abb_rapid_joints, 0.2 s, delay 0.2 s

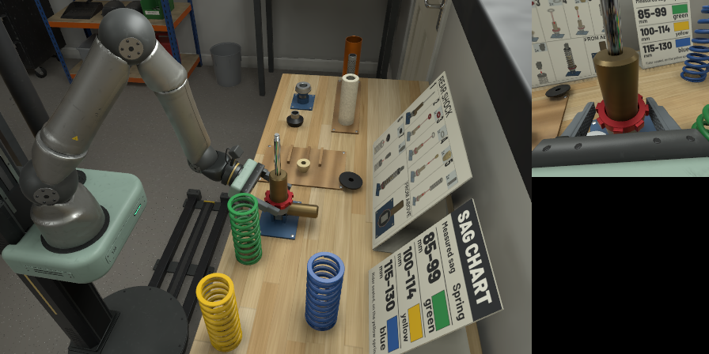R joints -26 35 8 136 -134 67 -10, 535 150 76, 93 -17 -33, -18 -98 0, 80. Torso joints 459. Camera 668 -542 800, -17 72 -68, 98 19 -4
MoveAbsJ [-26.3,35.1,7.6,135.7,-133.5,66.9,-10.4], vmax, fine, tool0;
g_MoveTo 79.7;
Set_torso [459.4];

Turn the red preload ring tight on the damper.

MoveAbsJ [-27.8,34.6,8.6,138.1,-131.6,69.0,-9.4], vmax, fine, tool0;
g_MoveTo 79.2;
